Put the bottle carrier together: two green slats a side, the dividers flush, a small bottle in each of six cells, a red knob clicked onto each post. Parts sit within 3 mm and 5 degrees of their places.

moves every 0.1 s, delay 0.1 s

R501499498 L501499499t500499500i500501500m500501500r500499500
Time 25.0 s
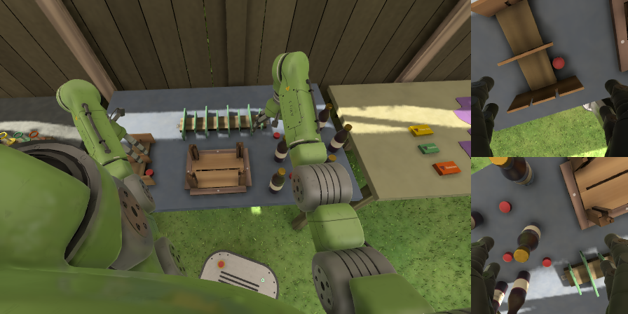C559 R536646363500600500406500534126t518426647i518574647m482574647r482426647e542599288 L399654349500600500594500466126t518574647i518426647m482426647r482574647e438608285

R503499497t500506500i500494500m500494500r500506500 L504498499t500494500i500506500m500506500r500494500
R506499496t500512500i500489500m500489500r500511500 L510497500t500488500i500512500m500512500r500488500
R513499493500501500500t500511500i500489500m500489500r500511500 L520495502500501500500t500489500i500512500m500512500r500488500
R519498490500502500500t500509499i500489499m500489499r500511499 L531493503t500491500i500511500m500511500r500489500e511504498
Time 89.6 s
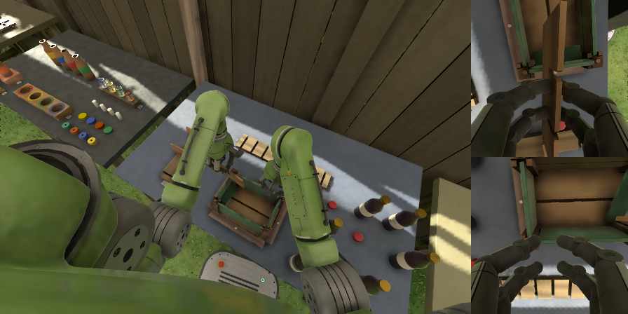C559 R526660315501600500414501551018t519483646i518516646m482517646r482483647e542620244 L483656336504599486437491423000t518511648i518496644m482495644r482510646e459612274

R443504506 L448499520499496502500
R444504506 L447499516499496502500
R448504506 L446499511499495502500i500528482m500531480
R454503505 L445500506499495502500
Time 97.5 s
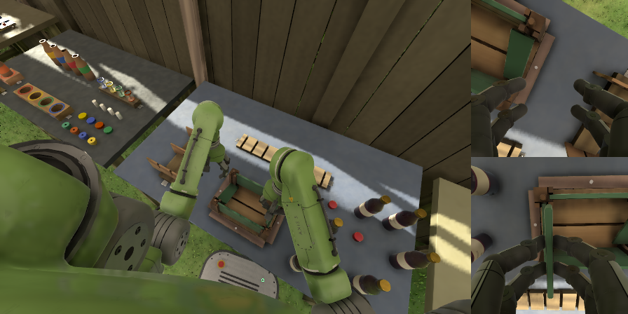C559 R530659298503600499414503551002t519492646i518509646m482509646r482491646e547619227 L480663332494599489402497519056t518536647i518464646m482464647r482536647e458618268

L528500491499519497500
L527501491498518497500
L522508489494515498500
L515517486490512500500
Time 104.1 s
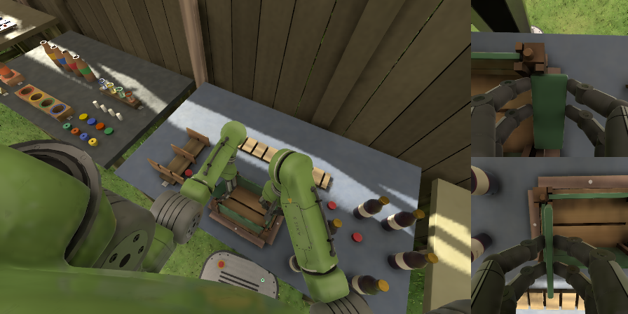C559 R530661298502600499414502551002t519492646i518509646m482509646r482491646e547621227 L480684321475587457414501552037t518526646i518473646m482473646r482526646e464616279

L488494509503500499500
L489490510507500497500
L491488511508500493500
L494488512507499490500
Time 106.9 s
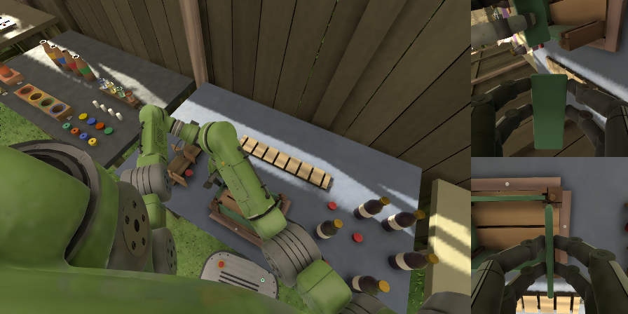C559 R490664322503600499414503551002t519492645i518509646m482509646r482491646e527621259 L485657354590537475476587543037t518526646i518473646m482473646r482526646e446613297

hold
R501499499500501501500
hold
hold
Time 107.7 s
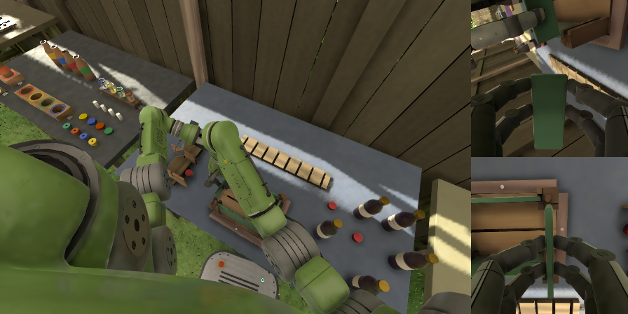C559 R490667323498600494414501551002t519492645i518509646m482509646r482491646e528622261 L485657354590537476476587543037t518526646i518473646m482473646r482526646e446613297

R502509501
R502507501
R500515498504500498500
R499526496507500496500
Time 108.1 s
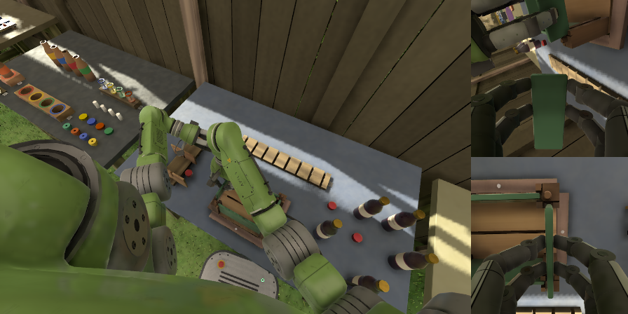C559 R490671323497600493414501551002t519492645i518509646m482509646r482491646e528625260 L485657354590537476476587543037t518526646i518473646m482473646r482526646e446613297

R499537496506500497500
R500541498i499469482m499471483r499531481
R500535498
R500524499500500500500t500516491i499476487m499477488r499524486
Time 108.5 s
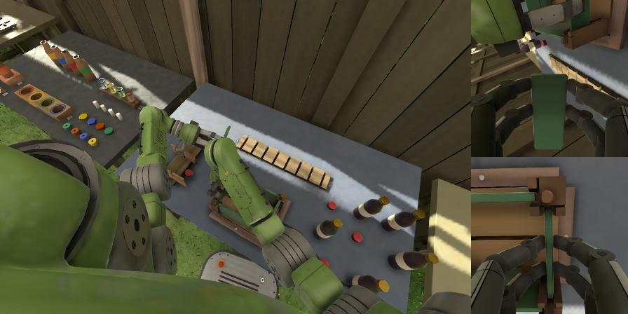C559 R490687323501600499414501551002t519492645i518509646m482509646r482492646e529631257 L485657354590537476476587543037t518526646i518473646m482473646r482526646e446613297

R500511499t500506498i500491497m500492497r500509497
R500502499t500499500i500501500m500501500r500499500
Rt500499500
Rt500499499i500502500m500502500r500499500
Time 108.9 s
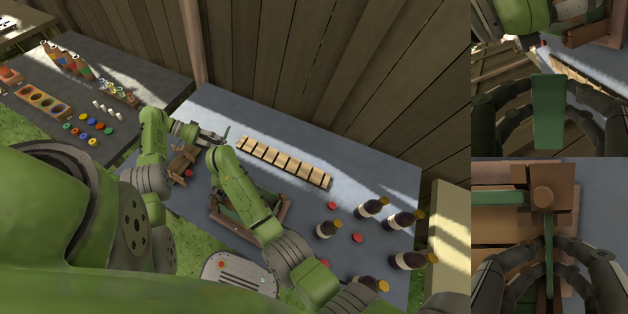C559 R490691323501600499414501551005t519490646i518511646m482510646r482489646e529632257 L485657354590537476476587543037t518526646i518473646m482473646r482526646e446613297

Rt500499500i500502500m500502500r500499500
Rt500496500i500505500m500505500r500495500
Rt500494500r500494500
Rt500495500i500504500
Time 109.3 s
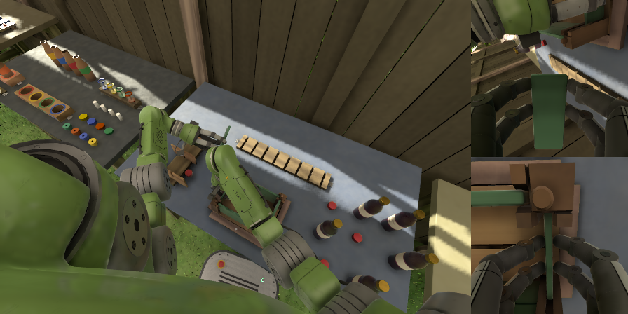C559 R490691322501600499414502551011t519487646i518514646m482514646r482487646e529632257 L485657354590537476476587543037t518526646i518473646m482473646r482526646e446613297

R502498498r500498500
Rm500501500
hold
hold
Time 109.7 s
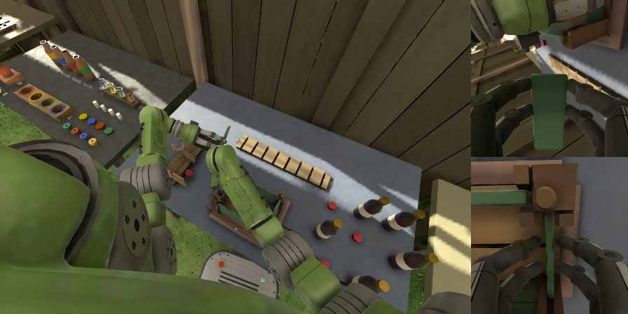C559 R490690322501600499414501551018t519483646i518517646m482516646r482483646e529632257 L485657354590537476476587543037t518526646i518473646m482473646r482526646e446613297

R500491498t500496500i500504500m500505500r500496500
R500480498
R500465499
R501453500
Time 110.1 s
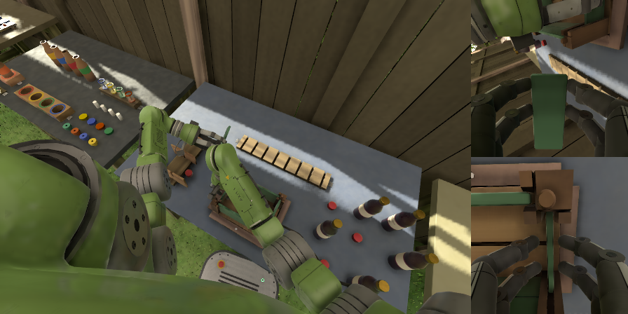C559 R490685322501600499414501551024t519479646i518520646m482520646r482480646e529630257 L485657354590537476476587543037t518526646i518473646m482473646r482526646e446613297

R501444502501499501500
R502442504501499501500
R503443511503498502500
R505446519504496504500
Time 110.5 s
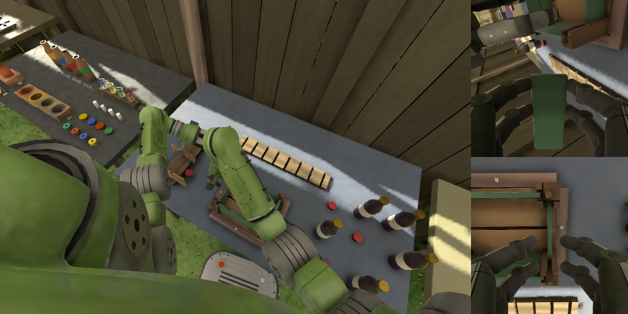C559 R490663324499600501413499550026t519479646i518520646m482521646r482479647e528621260 L485657354590537476476587543037t518526646i518473646m482473646r482526646e446613297

R507451530506494507500
R509457538508492509500
R511465544510491511500e508484522 Le500501501
R512471547511491512500e511487523
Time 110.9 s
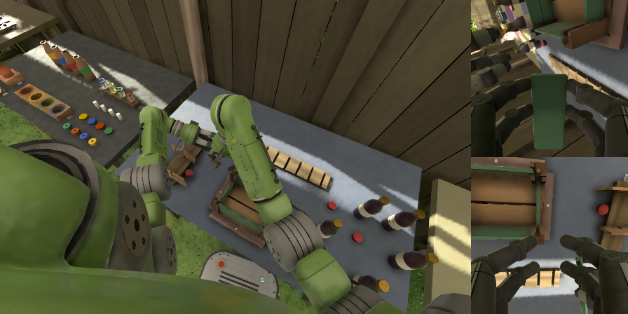C559 R493644338489599510410485541026t519479646i518520646m482521646r482479646e530614268 L485657354590537476476587543037t518526646i518473646m482473646r482526646e446613297

R511479548511491513500
R508487546510491512500
R502499533507494509500
R497510517
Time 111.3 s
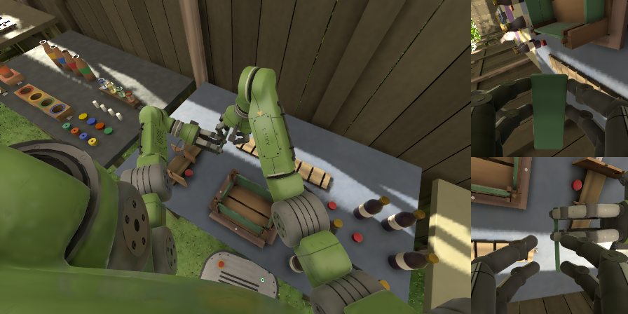C559 R496636357471593521410466526026t519479646i518521646m482521646r482479646e533611278 L485657354590537476476587543037t518526646i518473646m482473646r482526646e446613297

R497510505
hold
hold
hold
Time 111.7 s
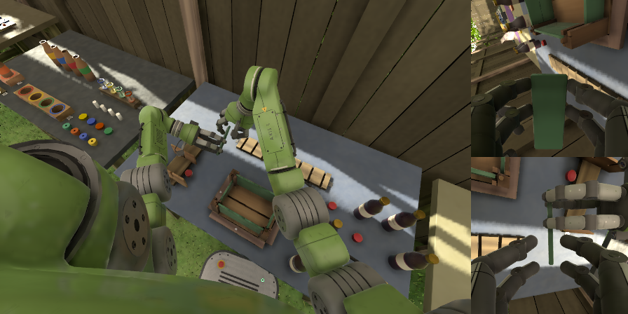C559 R495640360469593522410464525026t519479646i518521646m482521646r482479646e534612278 L485657354590537476476587543037t518526646i518473646m482473646r482526646e446613296

hold
hold
R500500499
R500501499
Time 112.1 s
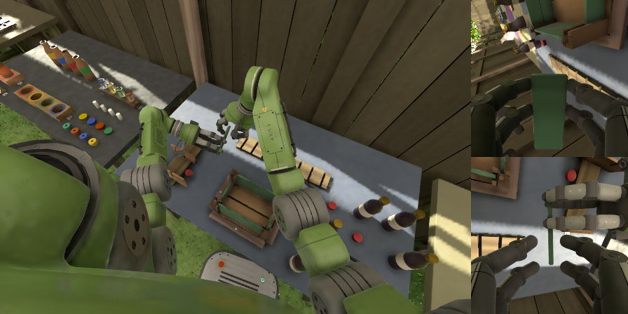C559 R495640360469592522410464525026t519479646i518521646m482521646r482479646e533613278 L485657354590537476476587543037t518526646i518473646m482473646r482526646e446613296

R501500498
hold
hold
hold
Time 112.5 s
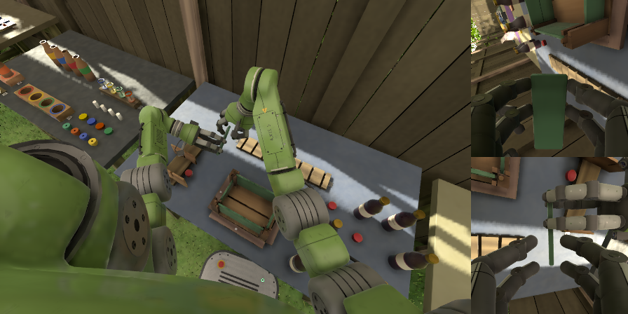C559 R495640360469592522410464525026t519479646i518521646m482521646r482479646e534613278 L485657354590537476476587543037t518526646i518473646m482473646r482526646e446613296

R498504501t500501500
R496509503t500505499i500491498m500492498r500509498
R494514504499499501500t500501500i500498500m500499500r500502500
R494515504t500503499i500495498m500495499r500506498
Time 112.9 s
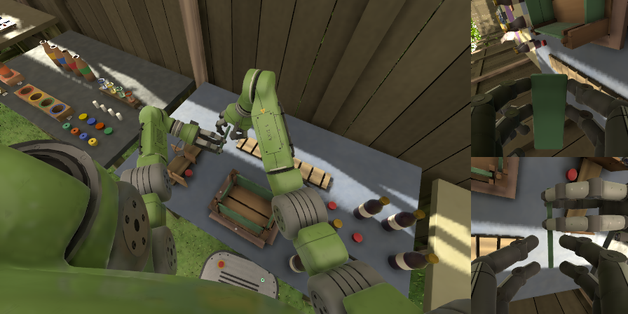C559 R494643362468593521410464525018t519482646i518516645m482517645r482484646e533613279 L485657354590537476476587543037t518526646i518473646m482473646r482526646e446613297

R495515503499500500500t500511496i500485494m500485495r500516494
R496513502t500503501i500499501m500498501r500501501
R497511501t500501502i500500502m500499502r500500502
R497510500t500499503i500503504m500507503r500493503
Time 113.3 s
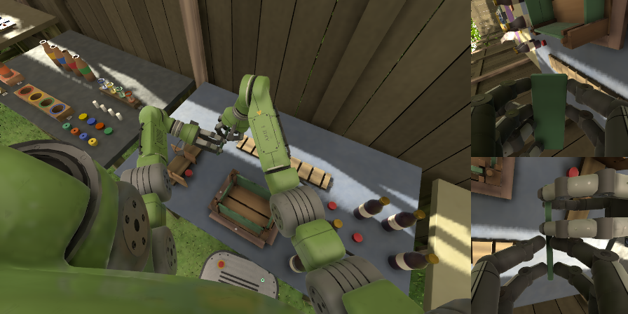C559 R492649363469593520410464525010t519486646i518512645m482513645r482488645e532614279 L485657354590537476476587543037t518526646i518473646m482473646r482526646e446613296

R498505499t500503501i500504501
Rt500505500
Rt500505500i500503500
Rt500505500
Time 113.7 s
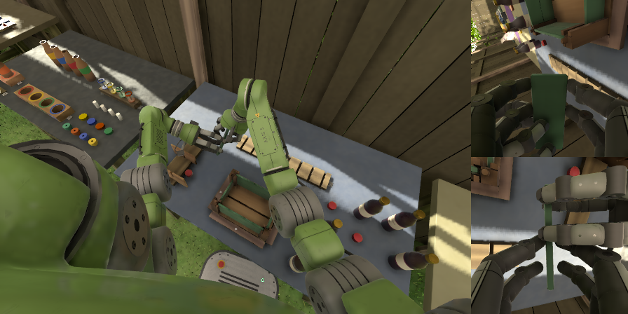C559 R491651363468593520410464525010t519490647i518515646m482518647r482483647e532615279 L485657354590537476476587543037t518526646i518473646m482473646r482526646e446613296

Rt500504498i500494498m500493498r500507498
Rt500510494i500483493m500482493r500517493
Rt500518489i500473486m500472486r500527486
Rt500522487i500471484m500472484r500527484
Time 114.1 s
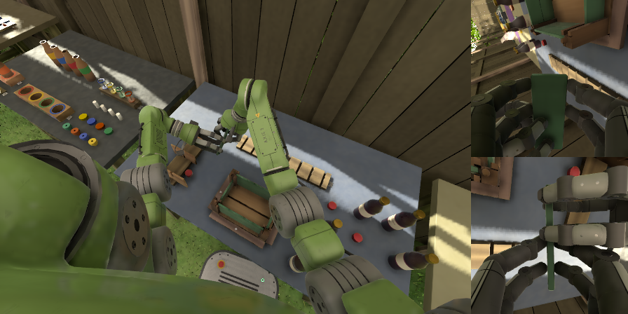C559 R491651363468593520410464525003t519492646i518510644m482511644r482492644e532615279 L485657354590536476476587543037t518526646i518473646m482473646r482526646e446613296

Ri500473485m500475486r500524487 Lr500486497
Rr500523487
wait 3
R500497499
hold
hold
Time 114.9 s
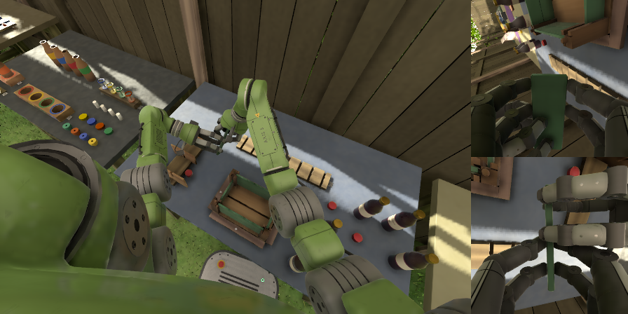C559 R491651363469593520410464525002t519492645i518510644m482510644r482492643e532615279 L485657354590536476476587543037t518526646i518473646m482473646r482526646e446613296

R501498498
hold
Lt500495499i500509498m500508498r500493498
Lt500501500i500501500m500501500r500500501
Li500499500m500499500r500501500
Lt500502500i500499500m500499500r500502500
Lt500502500i500498500m500499500r500502500
Lt500503500i500498500m500498500r500503500
Lt500508500i500492500m500492500r500508500
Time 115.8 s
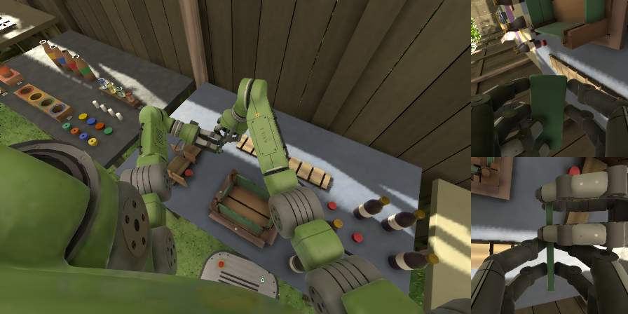C559 R491651363468593520410464525002t519492645i518510644m482510644r482492643e532615279 L485657354590536476476587543043t518529647i518469647m482469646r482528647e446613296

R501499499 Lm500491500
R501499499 Li500495500m500494500
Li500499500m500499500
hold
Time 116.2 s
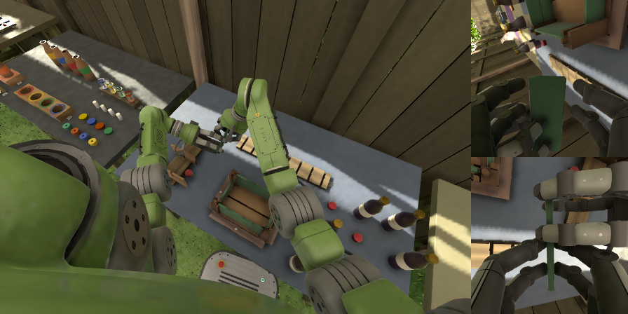C559 R491651363468593520410464525002t519492645i518510644m482510644r482492643e532614279 L485657354590537476476587543056t518536647i518464647m482463646r482535647e446613296

Lm500502500r500501500
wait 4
R504500499m500476487
R511501500
R517503500 L497497499
R521504501 L490495501
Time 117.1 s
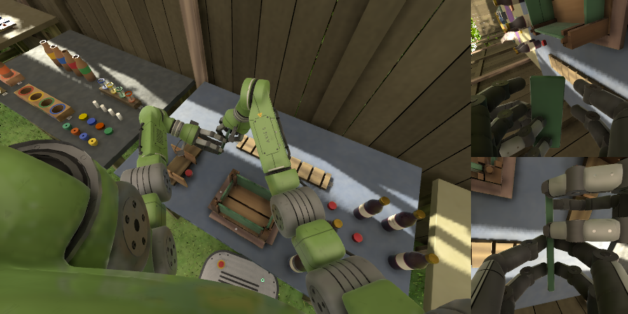C559 R495651364468593520410464525002t519492645i518510644m482510644r482492643e534615279 L485657354590537476476587543056t518536647i518464647m482464646r482536647e446613297

R520504495498501499500 L481492502500498502500e492497503
R513504484495503497500 L473491502501494504500
R505503481494503496500 L475492500501494505500
R501501487e498498499 L486495499e497507495
